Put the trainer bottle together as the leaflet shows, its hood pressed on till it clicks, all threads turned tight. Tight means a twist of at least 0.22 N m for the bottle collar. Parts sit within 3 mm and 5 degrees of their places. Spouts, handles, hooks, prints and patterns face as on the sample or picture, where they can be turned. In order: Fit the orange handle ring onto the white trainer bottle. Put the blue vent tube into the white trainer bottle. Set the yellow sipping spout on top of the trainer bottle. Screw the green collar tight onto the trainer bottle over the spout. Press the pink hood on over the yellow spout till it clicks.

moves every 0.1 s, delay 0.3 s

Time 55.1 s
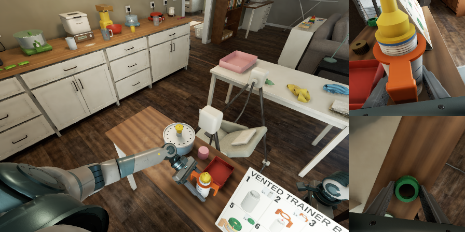C543 R629691313500600500543500590059e646569249 L537694332569553450441500419061e421638321

R458465540500482500500
R456468541500483500500
R456469542500484500500
R456470542500485500500
R456470543500486500500
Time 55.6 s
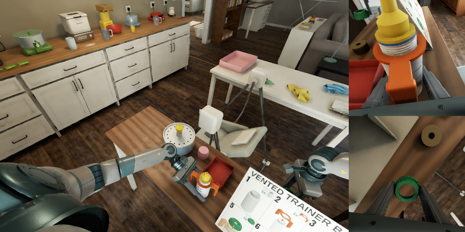C543 R615677326500600500524500597059e642562259 L537694332569552450441500419061e422638321

R455470542500486500500e465490540
R454470541500485500500e463490539
R452471537501485500500e464490535
R449472533501484500500e464491532
R445474525501483500500
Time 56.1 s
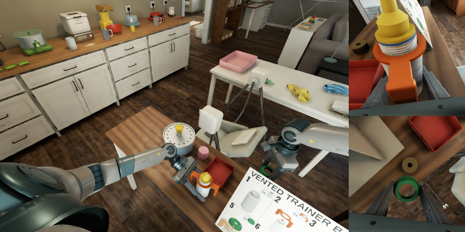C543 R595664346501600499500501600059e627556278 L537694332569552450441500419061e422638320

R440477515500482500500
R437479505500482500500
R436483494500482500500
R437488483500482501500
R439492474500483501500
